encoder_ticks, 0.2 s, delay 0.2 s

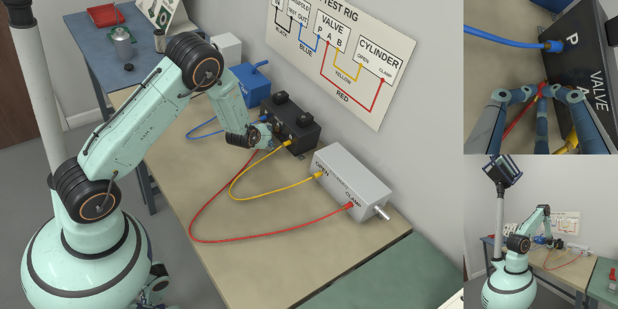R joints -12 40 113 -28 -31 73, 581 197 18, 65 40 -65, 72 -59 35, 12, tips 0 -15 146, 9 5 145, -13 10 146. Torso joints 280. Base. Camera 45 -589 924, 31 61 -73, 90 -43 2
1911,2499,3334,1727,1699,2876,12,0,-15,146,9,5,145,-13,10,146,280,0,0,2048

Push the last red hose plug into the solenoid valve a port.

1927,2503,3328,1639,1676,2933,29,0,-22,147,19,11,147,-19,11,147,280,0,0,2048
